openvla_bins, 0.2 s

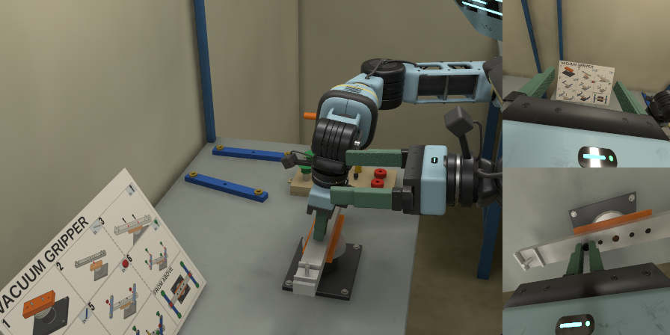R 136 126 1183, -7 85 53, 31 -48 82, 12. L 125 10 773, -95 -3 31, 30 -39 87, 110. Base. Camera 825, -5 -87 -48

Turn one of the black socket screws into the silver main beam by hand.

128 128 128 122 199 173 0 128 128 128 128 128 128 255 128 128 128
